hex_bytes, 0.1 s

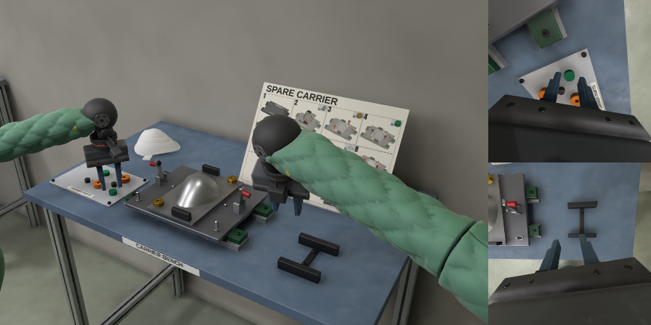R 83 551 821, 14 92 37, 94 0 -35, 37. L -376 687 1143, 0 100 0, -93 0 -37, 33. Base. Camera 726, 0 48 88, 100 1 0

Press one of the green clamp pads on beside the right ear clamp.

800800800800800800AA77FD7FA834800800800B38800800800
